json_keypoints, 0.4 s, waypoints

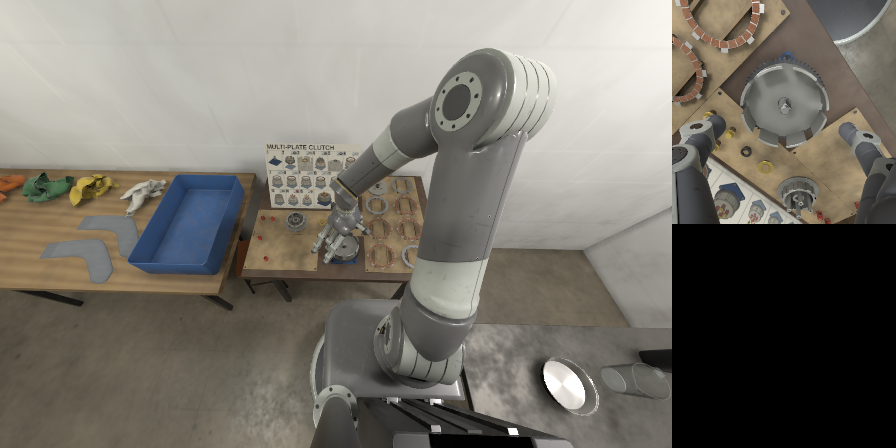R 443 139 123, 0 0 -100, -72 69 0, 129, tips 0 -78 177, 30 124 157, 0 74 178, -30 124 157. Camera 10 159 875, 55 1 -84, 3 -100 0
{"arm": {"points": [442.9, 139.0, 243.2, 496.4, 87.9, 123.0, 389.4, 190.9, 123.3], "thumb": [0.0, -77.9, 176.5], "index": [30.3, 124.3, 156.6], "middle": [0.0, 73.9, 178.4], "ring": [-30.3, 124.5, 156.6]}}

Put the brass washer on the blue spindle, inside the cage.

{"arm": {"points": [456.1, 148.9, 242.9, 500.8, 108.0, 122.8, 411.3, 190.5, 123.1], "thumb": [0.0, -67.1, 175.6], "index": [30.3, 124.4, 156.5], "middle": [0.0, 55.7, 178.3], "ring": [-30.3, 124.6, 156.5]}}
